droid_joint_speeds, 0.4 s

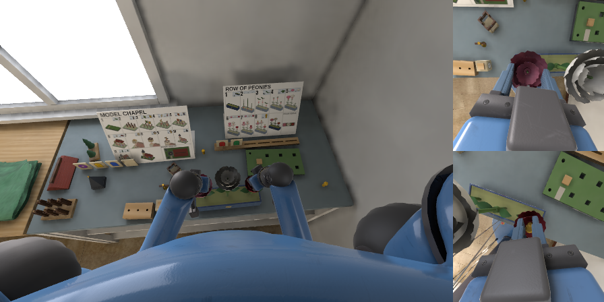R joints -10 -21 131 7 -90 -19, 363 -138 227, 30 18 -94, 50 -87 0, 18. L joints -33 -16 134 -8 -99 20, 354 75 266, 35 -6 -93, -18 -98 0, 58. Torso joints 831. Base. Camera 96 -6 959, 49 -4 -87, -9 -100 0

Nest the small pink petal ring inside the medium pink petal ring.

[0.00, 0.00, 0.00, 0.00, 0.00, 0.00, 1.00, 0.00, 0.06, 0.09, 0.00, -0.14, -0.02, 0.65, 0.000, 0.000, 0.000, 0.000]
